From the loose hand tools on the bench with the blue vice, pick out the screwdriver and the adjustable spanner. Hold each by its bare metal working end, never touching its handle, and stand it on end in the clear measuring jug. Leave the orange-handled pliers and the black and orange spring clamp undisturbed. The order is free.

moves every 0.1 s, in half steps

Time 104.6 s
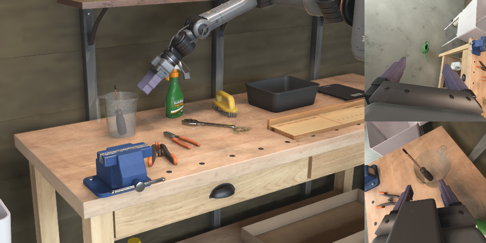C518 R466622713435572476473508596076e576541754 L621574506444581483446480581094e732524508

R535534532495520469500
R538534532495522469500
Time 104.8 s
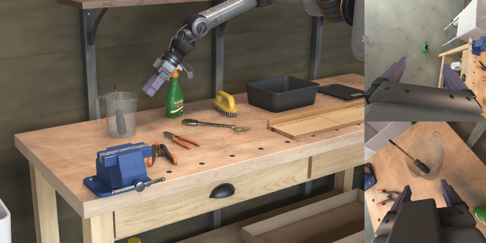C518 R470626717442579479482513598078e576541754 L621574506444581483446480581094e732524508

R542534533496522471500
R544534532498522472500
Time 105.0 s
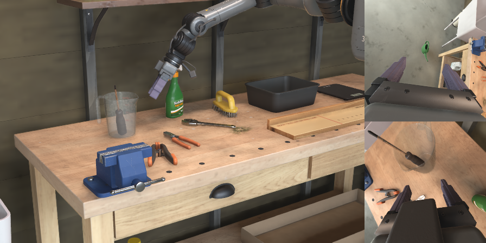C518 R474629720448583482490515598078e576541754 L621574506444581483446480581094e732524508

R549536537498524472500
R550534535498526472500
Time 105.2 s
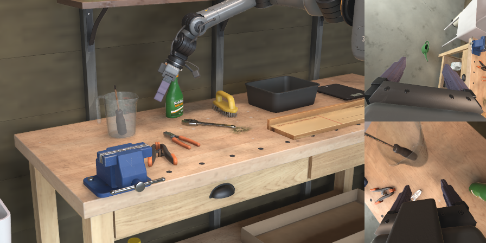C518 R479633723455588485500517599078e576541753 L621574506444581483446480581094e732524508

R554532535498526472500
R555530533498524472500
